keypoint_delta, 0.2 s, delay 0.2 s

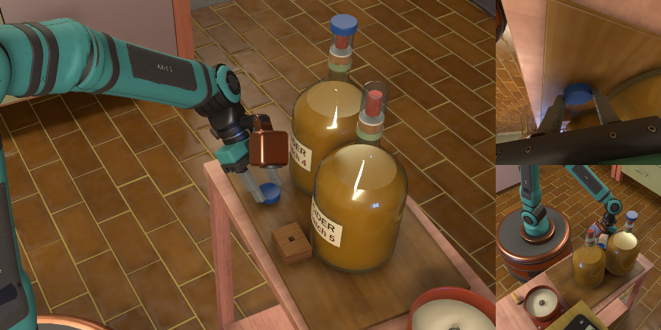R 29 942 888, 45 82 -36, 62 0 78, 45. Camera 975, -1 70 71, 100 1 0

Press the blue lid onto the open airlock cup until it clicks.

R505404483511499508494499489
